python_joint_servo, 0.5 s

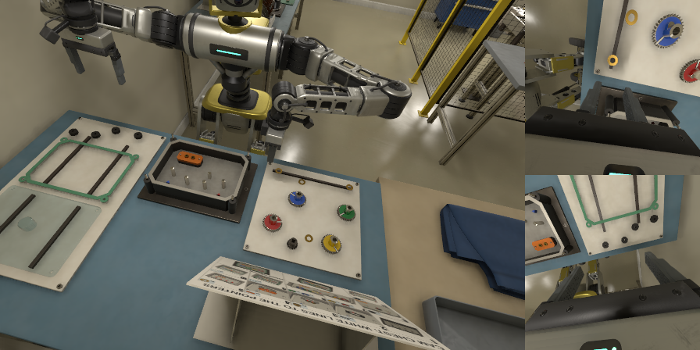R joints 126 79 -91 127 -64 115 -124, 281 -319 257, 0 -5 -100, -5 -100 5, 110. L joints 94 60 -93 139 91 -88 -13, 290 188 94, 0 -1 -100, 100 -4 1, 40. Torso joints 404. Base. Camera 873 196 692, -63 -3 -77, -17 98 11
right.servo_j([2.200, 1.373, -1.580, 2.211, -1.109, 2.008, -2.167])
right.gripper.move(0.110)
left.servo_j([1.635, 1.045, -1.628, 2.432, 1.588, -1.536, -0.227])
left.gripper.move(0.040)
torso.move(0.404)
base.move(0.000, 0.000, 0.000)

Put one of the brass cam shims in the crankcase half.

right.servo_j([2.201, 1.372, -1.579, 2.211, -1.109, 2.009, -2.166])
left.servo_j([1.491, 1.181, -1.725, 2.440, 1.376, -1.446, -0.341])
left.gripper.move(0.038)
